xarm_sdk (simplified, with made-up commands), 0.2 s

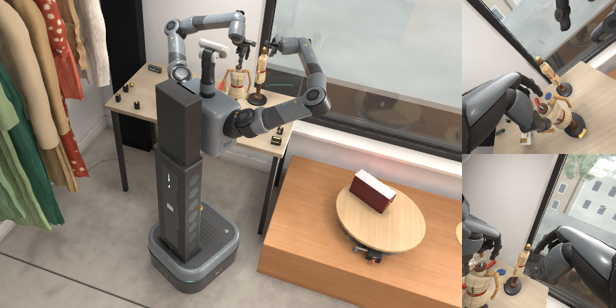R 510 26 473, 14 47 -87, 80 46 38, 18, tips 16 23 123, 26 70 125, 6 44 75, -13 40 67. L 444 149 392, 0 2 -100, -91 -41 -1, 32, tips 17 -13 124, 27 -80 125, 6 -44 75, -13 -40 66. Base. Camera -967 -1007 1428, 57 47 -68, 69 -72 8
right.set_servo_cartesian([510.1, 25.6, 472.5, 156.4, -18.1, 127.7])
right.set_gripper_position(156)
right.move_thumb(16.5, 22.8, 123.4)
right.move_index(25.6, 69.8, 125.0)
right.move_middle(5.6, 44.0, 75.2)
right.move_ring(-13.1, 40.1, 66.7)
left.set_servo_cartesian([443.7, 148.6, 391.9, -179.7, 0.8, -65.6])
left.set_gripper_position(287)
left.move_thumb(16.8, -12.9, 124.0)
left.move_index(26.5, -79.8, 125.4)
left.move_middle(5.6, -43.9, 74.9)
left.move_ring(-13.1, -40.0, 66.4)
base.move(0.0, 0.0, 0.0)

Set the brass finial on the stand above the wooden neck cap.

right.set_servo_cartesian([510.2, 25.6, 472.4, 156.4, -18.1, 127.7])
right.set_gripper_position(157)
right.move_thumb(16.6, 22.6, 123.4)
right.move_index(24.9, 69.0, 124.9)
right.move_middle(5.6, 44.1, 75.4)
right.move_ring(-13.1, 40.1, 66.9)
left.set_servo_cartesian([443.8, 148.6, 391.8, -179.7, 0.8, -65.6])
left.set_gripper_position(400)
left.move_thumb(16.8, -2.9, 125.0)
left.move_index(27.5, -90.8, 126.4)
left.move_middle(5.6, -45.9, 95.9)
left.move_ring(-13.1, -40.0, 66.5)
